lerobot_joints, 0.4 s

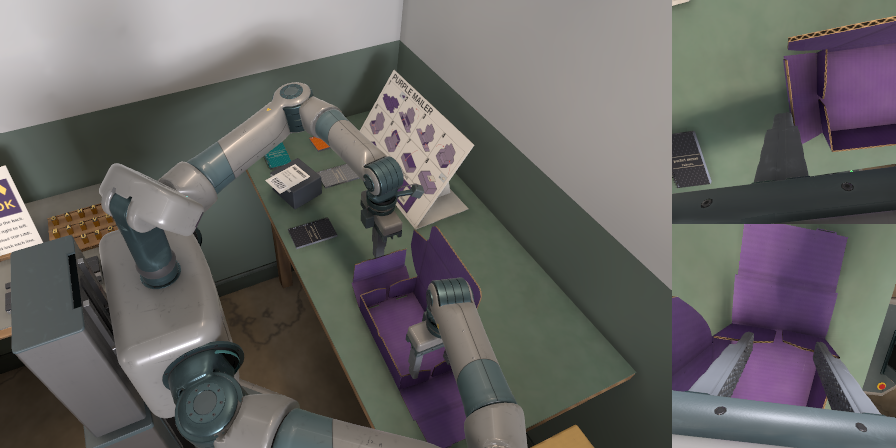R joints 100 46 -99 120 -85 84 -15, 519 -213 81, 0 0 -100, -100 3 0, 76. L joints 99 29 -90 111 97 -91 80, 541 87 129, 2 0 -100, -4 -100 0, 0. Torso joints 604. Base. Camera 118 -611 1118, 27 62 -74, 91 -41 -1
{"right_j1.pos": 100.1, "right_j2.pos": 46.0, "right_j3.pos": -99.5, "right_j4.pos": 119.8, "right_j5.pos": -85.2, "right_j6.pos": 84.5, "right_j7.pos": -15.4, "right_grip.pos": 59, "left_j1.pos": 98.7, "left_j2.pos": 28.5, "left_j3.pos": -90.1, "left_j4.pos": 111.1, "left_j5.pos": 97.2, "left_j6.pos": -91.1, "left_j7.pos": 80.5, "left_grip.pos": 0, "t1.pos": 603.7, "forward.pos": 0.0, "left.pos": 0.0, "turn_left.pos": 0.0}

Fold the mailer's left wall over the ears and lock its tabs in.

{"right_j1.pos": 99.6, "right_j2.pos": 46.1, "right_j3.pos": -99.8, "right_j4.pos": 120.0, "right_j5.pos": -85.9, "right_j6.pos": 84.1, "right_j7.pos": -15.4, "right_grip.pos": 60, "left_j1.pos": 99.7, "left_j2.pos": 19.7, "left_j3.pos": -90.4, "left_j4.pos": 105.3, "left_j5.pos": 99.6, "left_j6.pos": -90.5, "left_j7.pos": 82.8, "left_grip.pos": 0, "t1.pos": 601.5, "forward.pos": 0.0, "left.pos": -0.1, "turn_left.pos": 0.0}
